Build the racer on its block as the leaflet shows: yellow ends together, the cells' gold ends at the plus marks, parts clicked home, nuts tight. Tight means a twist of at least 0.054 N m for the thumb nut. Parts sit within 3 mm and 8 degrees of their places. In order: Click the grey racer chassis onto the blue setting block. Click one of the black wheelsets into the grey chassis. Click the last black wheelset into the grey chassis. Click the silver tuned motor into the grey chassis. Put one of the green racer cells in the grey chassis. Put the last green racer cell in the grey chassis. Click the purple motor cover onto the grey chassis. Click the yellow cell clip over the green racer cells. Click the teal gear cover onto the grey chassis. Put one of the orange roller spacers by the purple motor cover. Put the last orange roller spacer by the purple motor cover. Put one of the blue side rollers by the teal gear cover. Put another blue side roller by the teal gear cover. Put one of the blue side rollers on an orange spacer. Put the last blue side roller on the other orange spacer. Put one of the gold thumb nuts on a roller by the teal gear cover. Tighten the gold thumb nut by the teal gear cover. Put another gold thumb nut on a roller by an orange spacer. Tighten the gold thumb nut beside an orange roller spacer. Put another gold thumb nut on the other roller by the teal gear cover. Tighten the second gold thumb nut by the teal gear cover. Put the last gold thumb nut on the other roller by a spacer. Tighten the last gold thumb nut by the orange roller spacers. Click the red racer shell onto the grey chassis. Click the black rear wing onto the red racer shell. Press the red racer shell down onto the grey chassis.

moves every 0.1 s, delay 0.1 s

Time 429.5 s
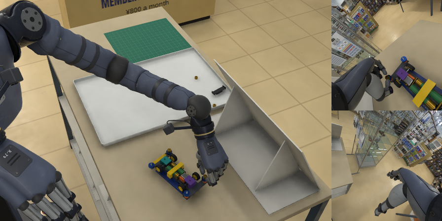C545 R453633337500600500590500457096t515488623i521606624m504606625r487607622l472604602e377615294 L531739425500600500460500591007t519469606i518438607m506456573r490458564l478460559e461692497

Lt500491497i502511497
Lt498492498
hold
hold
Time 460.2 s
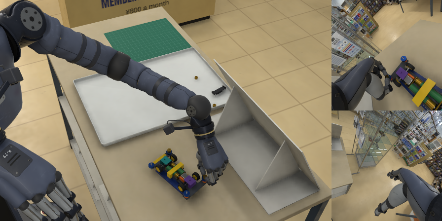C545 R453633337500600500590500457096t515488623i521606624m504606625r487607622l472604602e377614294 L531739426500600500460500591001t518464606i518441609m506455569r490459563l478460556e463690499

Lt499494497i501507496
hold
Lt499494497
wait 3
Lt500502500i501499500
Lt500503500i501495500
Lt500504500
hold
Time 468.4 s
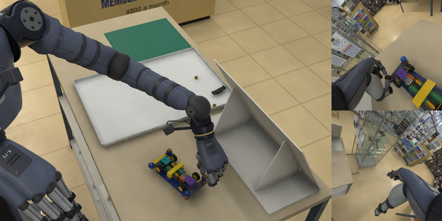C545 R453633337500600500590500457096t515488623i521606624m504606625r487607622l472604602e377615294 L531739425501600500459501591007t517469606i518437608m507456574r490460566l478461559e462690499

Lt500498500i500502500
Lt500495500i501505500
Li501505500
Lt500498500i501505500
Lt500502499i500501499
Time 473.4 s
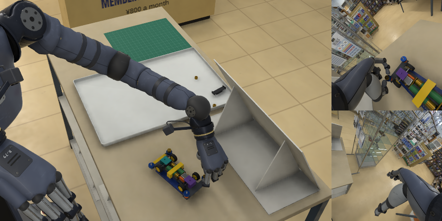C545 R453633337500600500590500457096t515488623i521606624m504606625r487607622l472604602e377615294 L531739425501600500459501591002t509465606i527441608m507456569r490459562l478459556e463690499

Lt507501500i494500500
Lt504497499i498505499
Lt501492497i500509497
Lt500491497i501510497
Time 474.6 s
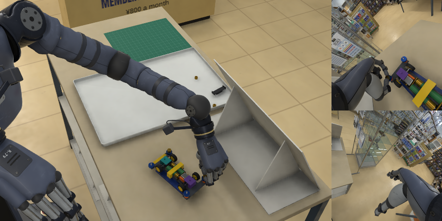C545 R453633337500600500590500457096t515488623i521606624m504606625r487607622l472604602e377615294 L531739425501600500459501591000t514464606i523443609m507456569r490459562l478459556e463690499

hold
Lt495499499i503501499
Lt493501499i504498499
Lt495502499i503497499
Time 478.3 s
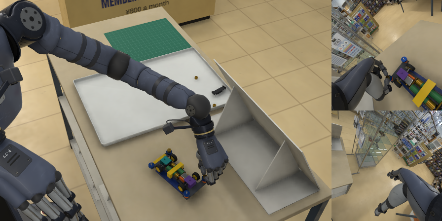C545 R453633337500600500590500457096t515488623i521606624m504606625r487607622l472604602e377615294 L531738425501600500459501591000t516464606i520442608m507456569r490459562l478459556e463690499

Li501510495
Lt498490496
Lt495498499i503503499
Lt493500499i503500499
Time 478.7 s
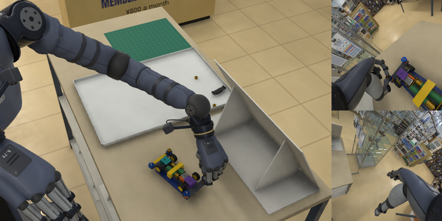C545 R453633337500600500590500457096t515488623i521606624m504606625r487607622l472604602e377615294 L531738425501600499459501591000t515464607i524443609m507456569r490459562l478459556e463690499

Lt493501499i504498499
Lt497502500i502497500
L500499500t503503500i498496500
Lt508503500i493495500
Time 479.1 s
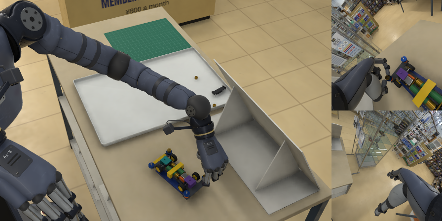C545 R453633337500600500590500457096t515488623i521606624m504606625r487607622l472604602e377615294 L531739425501600500459500591001t507465606i528442608m507456569r490459562l478459556e463690499

Lt510503500i491496500
Lt507501500i493499500
Lt504498499i497504499
Lt501493498i500509498
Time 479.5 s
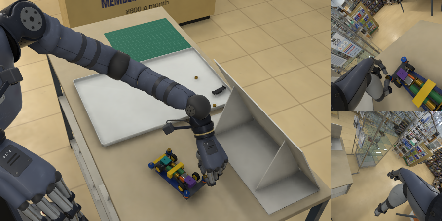C545 R453633337500600500590500457096t515488623i521606624m504606625r487607622l472604602e377615294 L531738425501600500459501591005t518467606i518438608m507456569r490459562l478459556e463690499

Lt501491497i502511497
Lt499492497
hold
Lt498492496
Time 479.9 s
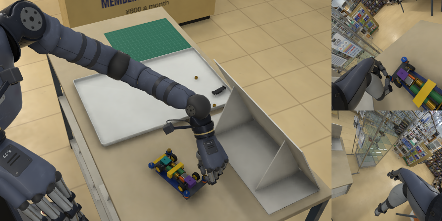C545 R453633337500600500590500457096t515488623i521606624m504606625r487607622l472604602e377614294 L531738425501600500459501591001t518465606i519442608m507456569r490459562l478459556e463690499

Li502508496
Lt497492496
Lt497491496i502509496
Lt497491496
Lt497490496
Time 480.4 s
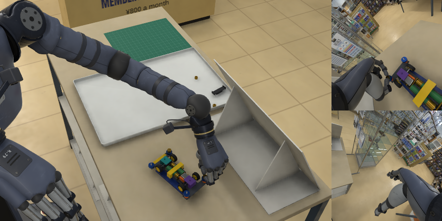C545 R453633337500600500590500457096t515488623i521606624m504606625r487607622l472604602e377615294 L531738425501600500459501591000t516464606i522443608m507456569r490459562l478459556e463690499

Li500509495
Lt495499499i503501499
Lt494501499i504498499
Lt495502499i502496500
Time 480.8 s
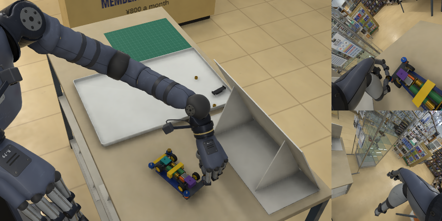C545 R453633337500600500590500457096t515488623i521606624m504606625r487607622l472604602e377615294 L531738425501600500459501591000t513464606i525444608m507456569r490459562l478459556e463690499

Lt500503500i500496500
Lt505503500i495496500
Lt509503500i492497500
Lt508502500i492498500
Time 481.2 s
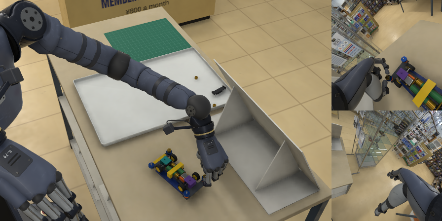C545 R453633337500600500590500457096t515488623i521606624m504606625r487607622l472604602e377615294 L531738425501600500459501591004t512467605i524439608m507456569r490459562l478459556e463690499

L500500500t505499500i496502500
Lt502495499i500507499
Lt501491497i502510497
Lt499492498i502509497
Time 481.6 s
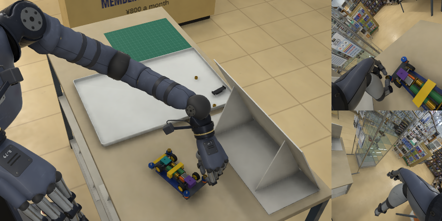C545 R453633337500600500590500457096t515488623i521606624m504606625r487607622l472604602e377614294 L531738425501600500459501591002t519466605i519442607m507456569r490459562l478459556e463690499

Li501508497
Lt498492497
hold
Li501508495
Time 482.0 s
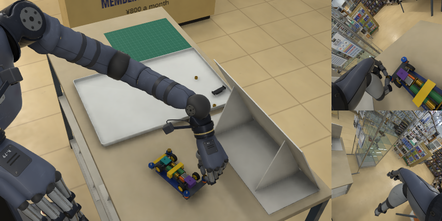C545 R453633337500600500590500457096t515488623i521606624m504606625r487607622l472604602e377614294 L531738425501600500459501591001t517464606i519442609m507456569r490459562l478459556e463690499

Lt498492496
Li502509495
hold
Lt498492496
Lt500493497i501508496
Lt498497498i501503497
Lt497501499i502498499
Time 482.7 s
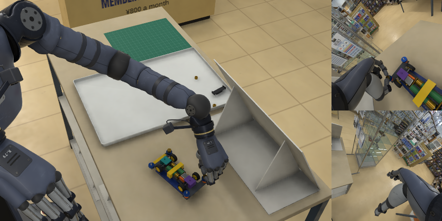C545 R453633337500600500590500457096t515488623i521606624m504606625r487607622l472604602e377615294 L531738425501600500459501591000t517464606i521442609m507456569r490459562l478459556e463690499

Lt496503499i502496499
Lt498503500
Lt501503500i498497500
Lt503501500i496499500
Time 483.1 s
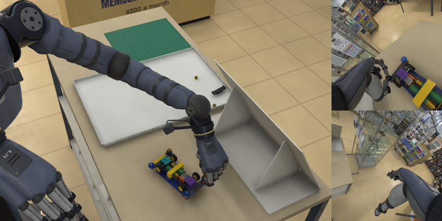C545 R453633337500600500590500457096t515488623i521606624m504606625r487607622l472604602e377615294 L531739425501600500459500591005t513467605i523438608m507456569r490459562l478459556e463690499

Lt504501500i496499500
Lt499500500i501500500
Lt501502501i499499500m500501504r500500502l500500501
Lt501502501i498499500m500501505l500500502
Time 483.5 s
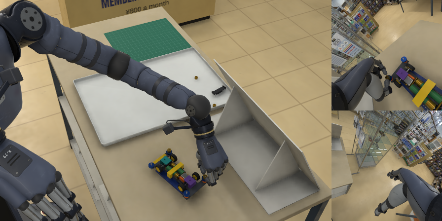C545 R453633337500600500590500457096t515488623i521606624m504606625r487607622l472604602e377615294 L531738425501600500459501591006t516468605i520438608m507456569r490459562l478459556e463690499

Lt502501501r500500502
L500501500500500501500i499500500r500500502
L499502500t500498500i500502500r500500502l501502502
Lt500495500i500505500l501502502
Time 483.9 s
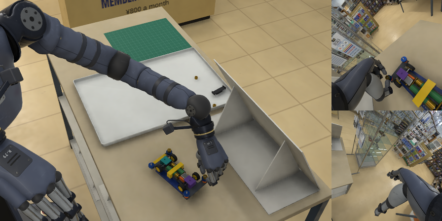C545 R453633337500600500590500457096t515488623i521606624m504606625r487607622l472604602e377615294 L531739425500600500459500591007t517469606i518437608m507457574r490460565l478459558e463690499

hold
Li500505500
Lt500503500i500501500
Lt501498498i501504498m500500499r500500499l500500499
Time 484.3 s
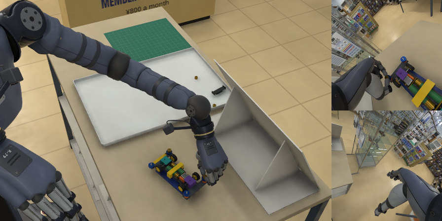C545 R453633337500600500590500457096t515488623i521606624m504606625r487607622l472604602e377615294 L531739425500600500459500591003t517467607i518441608m507457574r490460566l479461559e463690499

Lt502491494i502509494m500500497r500500497l500500498
Lt501489494i502511493l501500497
Lt500495497i501507496m500500497r500500497
Lt501493497i502508496m500500497r500500497l501499497
Lm500500497r500500497
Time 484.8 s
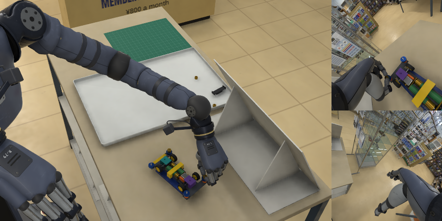C545 R453633337500600500590500457096t515488623i521606624m504606625r487607622l472604602e377615294 L531739425500600500460500591001t517465605i518442607m507457570r490460563l479461556e463690499

L500500500501504500500m500500497r500500497l500500498
L500500500501509500500m500500497r500500497l500500498
L499500500500515500500
L499500500500520500500m500500497r500499498l500499498
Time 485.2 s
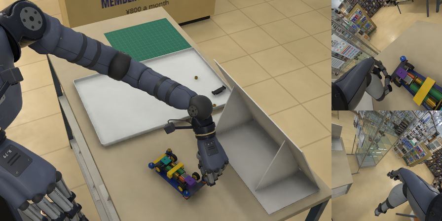C545 R453633337500600500590500457096t515488623i521606624m504606625r487607622l472604602e377614294 L531739425500600500465499594001t518465605i519442608m507457567r491460559l479460554e464690498

L499500499500519500500t500492497i501510495r499499498
L499500499500515500500t500492496i501511494m500499498
L499500500500509500500t500491495i502512493r499499499l500499499
Lt500489494m500499499
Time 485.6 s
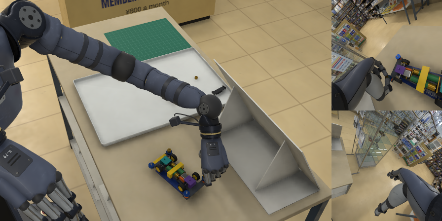C545 R453633337500600500590500457096t515488623i521606624m504606625r487607622l472604602e377615294 L531739425500600500492500600001t519465606i518442608m507456564r490459557l479459552e468687494

Lt500488493i503514491r500499499l500499499
Lt499487493r500498499
Lt500489494i500514491r500499499
Lt501495498i502506497
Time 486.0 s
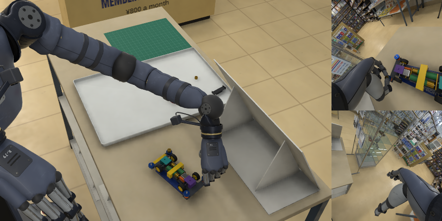C545 R453633337500600500590500457096t515488623i521606624m504606625r487607622l472604602e377615294 L530739425500600500494500600001t518465606i518442608m507455563r490458556l478458551e468687494

Lt502500500i503500500r500501501
Lt500502500i501498500
Lt500504500i501496500
Li501497500
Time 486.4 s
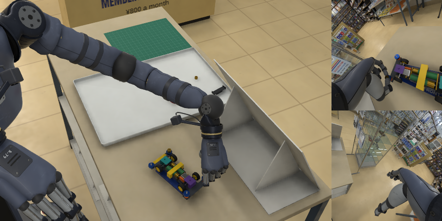C545 R453633337500600500590500457096t515488623i521606624m504606625r487607622l472604602e377615294 L531739425500600501493499600002t519465606i521441608m507455563r490458557l478458551e468687494

Lt500501500
Li499499500m500501505r500500503l500502504
Lt499500501i498499500m500500506r500501504l500501503
Li497499500m500500506l501502506
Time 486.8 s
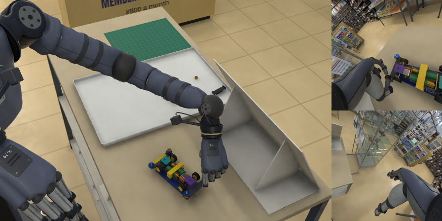C545 R453633337500600500590500457096t515488623i521606624m504606625r487607622l472604602e377615294 L531739425500600500493500600006t519468606i521438608m507456566r490458558l478459553e468687494

Lm499500506r500502504l500500503
Li498500500m499501505l500500503
Lr500501503l500500502
Lm500500502r500500502
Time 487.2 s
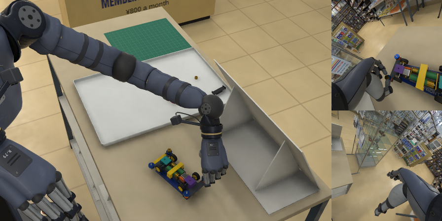C545 R453633337500600500590500457096t515488623i521606624m504606625r487607622l472604602e377615294 L531739425500600500493500600006t518468607i518437608m506457573r490461563l478460557e468687494

L500500500500496500500r500500502
L500500500500491500500l501500501
L500500501500485500500r500499501
L500500501500480500500r500499501
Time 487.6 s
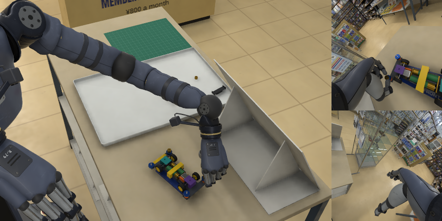C545 R453633337500600500590500457096t515488623i521606624m504606625r487607622l472604602e377615294 L531739425500600500487499599007t518468607i518437608m506457574r490461565l478460558e467688495

L500500500500481500500l500501501
L499500500500486500500
L500500500500492500500
hold
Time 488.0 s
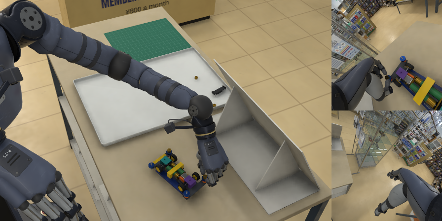C545 R453633337500600500590500457096t515488623i521606624m504606625r487607622l472604602e377615294 L531739425500600500462499593007t518468607i518437608m506456574r490460566l479461560e463690499

hold
hold
Lt500495500i501506500
hold
Li501506500
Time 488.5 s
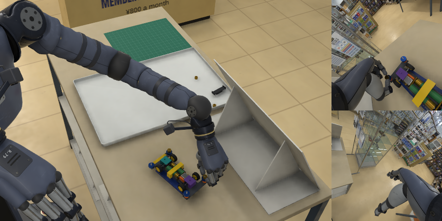C545 R453633337500600500590500457096t515488623i521606624m504606625r487607622l472604602e377615294 L531739425499600500460499592002t518466607i518441609m506456574r490460566l479461560e463690499

Lt500502499i500501499
Lt500499498i500503498m500500499r500500499l500500499
Lt501496496i501505496m500500497r500500497l501500497
Lt501494497i501506497
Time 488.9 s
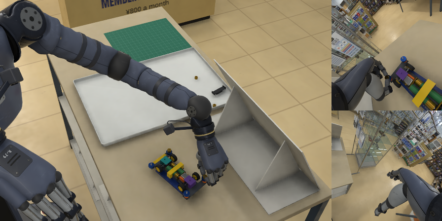C545 R453633337500600500590500457096t515488623i521606624m504606625r487607622l472604602e377615294 L531739425499600500460499592002t518466606i518442608m506456573r490460565l479461559e463690499

Lm500500497r500500497l501499497
Lt500495498i501507497m500500497r500500497l501499497
Lm500500497
Lm500500497r500500497l500500498
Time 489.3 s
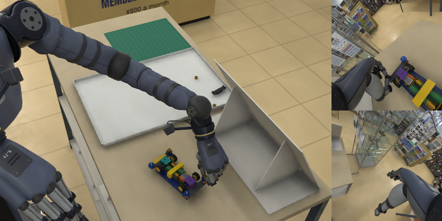C545 R453633337500600500590500457096t515488623i521606624m504606625r487607622l472604602e377615294 L531739425499600500460499592001t517465606i518442608m506456569r490460561l479460555e463690499

Lm500500497r500500497l500500498
hold
Lt501495498m500500497r500499498l500499498
hold
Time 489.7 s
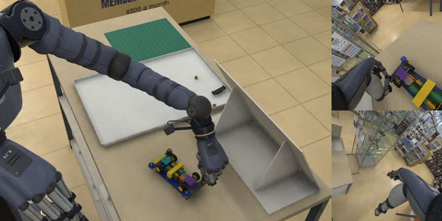C545 R453633337500600500590500457096t515488623i521606624m504606625r487607622l472604602e377615294 L531739425499600500460499592001t517465606i518442608m506456566r490460558l479460553e463690499

hold
Lm500499498r499499499l500499499
hold
hold
Lr500499499
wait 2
Li501504498m500500501r500501501l500500501
Lt500501500i500497500m500500502r500501502
Lt500502500i500495500m500500503r500501503l500501502
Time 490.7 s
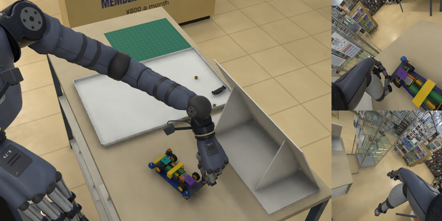C545 R453633337500600500590500457096t515488623i521606624m504606625r487607622l472604602e377615294 L531739425499600500460499592002t517465606i518442608m506455563r490458556l478458551e463690499

Lt501502500l501501502
Li499498500m500500502r500500502l501501502
Lm500500502r500500502
Ll500500501
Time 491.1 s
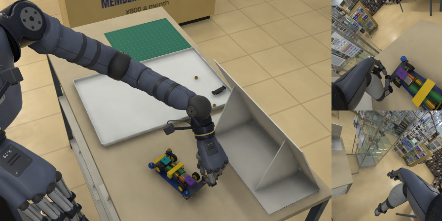C545 R453633337500600500590500457096t515488623i521606624m504606625r487607622l472604602e377615294 L531739425499600500460499592006t518467606i518438608m506455567r490459560l479460554e463690499

Lt501498499i501503499m500500502l500500501
Lt500495498i501508498r500500501l500500501
Lt501491497i502511497
Lt498492497i501509497r500500501
Lm500500501l501500501
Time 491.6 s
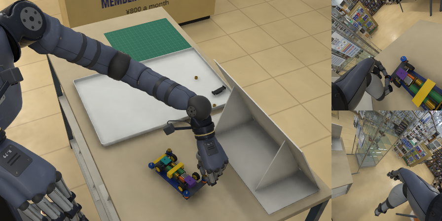C545 R453633337500600500590500457096t515488623i521606624m504606625r487607622l472604602e377615294 L531739425499600500460499592002t519465605i519442608m506455568r490459561l478460555e463690499

Lt498492497i502508496r500500501
Lt498492497
Lt498492497i503509496
Lt498491497
Lt498491497i502510496
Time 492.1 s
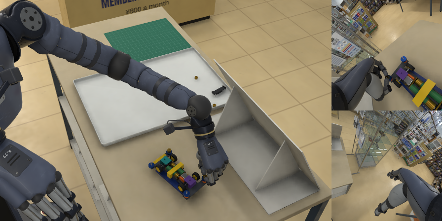C545 R453633337500600500590500457096t515488623i521606624m504606625r487607622l472604602e377615294 L531739425500600500460499592001t516464606i520442609m506455569r490459562l479460556e463690499

Lt498490497
hold
Lt495498499i501501499
Lt494501499i503499499
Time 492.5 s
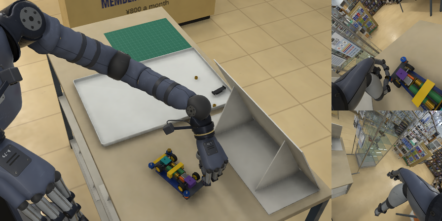C545 R453633337500600500590500457096t515488623i521606624m504606625r487607622l472604602e377615294 L530739425500600500460500592000t514464607i525444609m506455569r490459562l479460556e463690499

Lt494502499i504498499
L500500500t498502500i501497500
Lt504503500i496496500
Lt509503500i492496500
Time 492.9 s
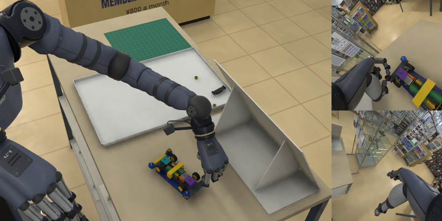C545 R453633337500600500590500457096t515488623i521606624m504606625r487607622l472604602e377615294 L531739425499600500460499592001t508465606i528442608m506455569r490459562l479460556e463690499

Lt510503500i491497500
Lt507500499i495500499
Lt503496499i498505499
Lt501492498i501510498
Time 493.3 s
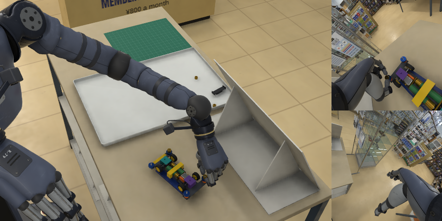C545 R453633337500600500590500457096t515488623i521606624m504606625r487607622l472604602e377615294 L531739425499600500460499592005t518467605i519439608m506455569r490459562l479460556e463690499

Lt500491497i501510497
Lt498493498
Lt498492497
Li502509496
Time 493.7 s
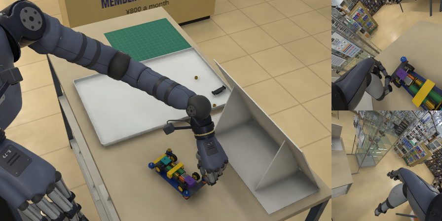C545 R453633337500600500590500457096t515488623i521606624m504606625r487607622l472604602e377614294 L530739425500600500460499592001t517465606i518442609m506455569r490459562l479460556e463690499

Lt498492496i503509495
Lt497492496
Lt497491496
Lt497491497i501510495
Lt498491497
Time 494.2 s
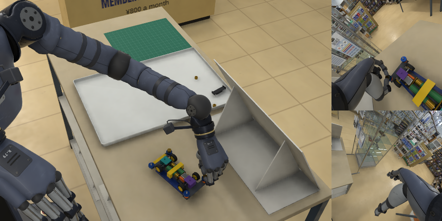C545 R453633337500600500590500457096t515488623i521606624m504606625r487607622l472604602e377615294 L531738425500600500460500592000t515464606i522442609m506455569r490459562l479460556e463690499

Li500510495
Lt494500500i503501499
Lt493502499i504498499
Lt495502500
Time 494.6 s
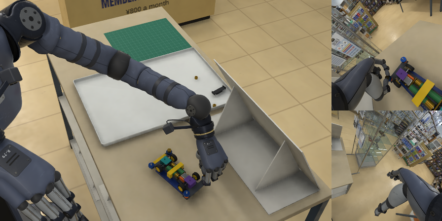C545 R453633337500600500590500457096t515488623i521606624m504606625r487607622l472604602e377615294 L530738425500600500460500592000t511463606i526444608m506455569r490459562l479460556e463690499

Lt502503500i499495500
L500499500t507503500i493496500
Lt510503500i490496500
Lt508501500i493499500
